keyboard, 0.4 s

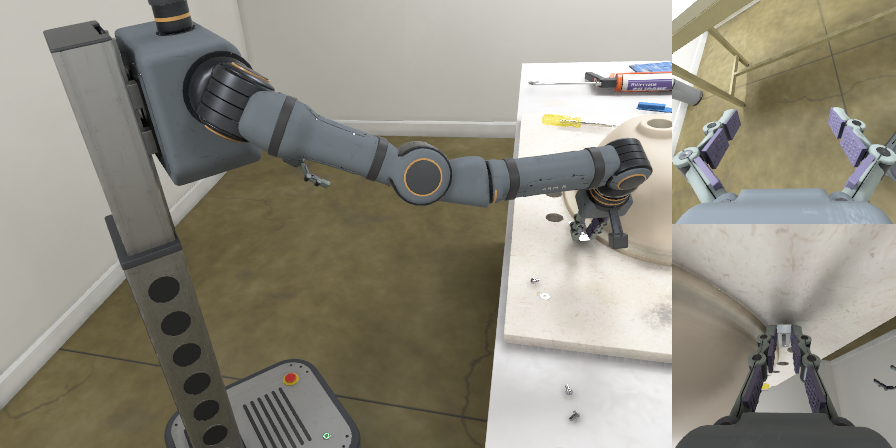R 410 643 908, 2 87 48, -100 0 4, 17. L -85 714 1418, 82 57 -2, -30 39 -87, 106. Camera 694, -6 53 84, 99 11 0

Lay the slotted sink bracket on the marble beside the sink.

R> f3 x17
